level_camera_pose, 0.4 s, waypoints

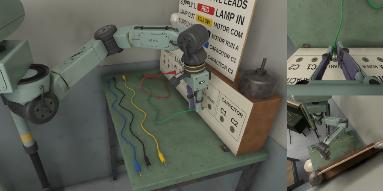R 193 414 618, 20 98 6, -28 0 96, 11. Base. Camera 504, 1 52 86, 100 -1 0
R548604405520598506472500596011 B500500500

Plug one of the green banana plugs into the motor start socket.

R549603405520598506470501595000
